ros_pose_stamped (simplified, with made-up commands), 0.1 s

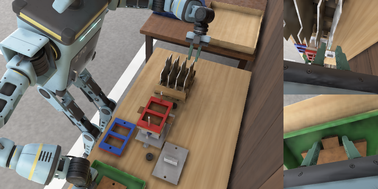R 377 -515 26, -2 -1 -100, 4 100 -1, 56. L 577 208 199, 0 -53 -85, 100 -1 0, 24. Base. Camera 714 -720 1005, -27 59 -77, 92 39 -2
right_pose: {position: {x: 0.3770, y: -0.5152, z: 0.0259}, orientation: {x: -0.020, y: -1.000, z: 0.003, w: 0.008}}
right_gripper: {position: 0.0559}
left_pose: {position: {x: 0.5770, y: 0.2078, z: 0.1992}, orientation: {x: 0.684, y: 0.674, z: -0.197, w: 0.197}}
left_gripper: {position: 0.0244}
base: {forward: 0.0000, left: 0.0000, turn_left: 0.000}

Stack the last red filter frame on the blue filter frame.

right_pose: {position: {x: 0.3770, y: -0.5152, z: 0.0356}, orientation: {x: -0.020, y: -1.000, z: 0.003, w: 0.008}}
left_pose: {position: {x: 0.5770, y: 0.2080, z: 0.1993}, orientation: {x: 0.684, y: 0.674, z: -0.197, w: 0.197}}
base: {forward: 0.0001, left: 0.0000, turn_left: 0.000}
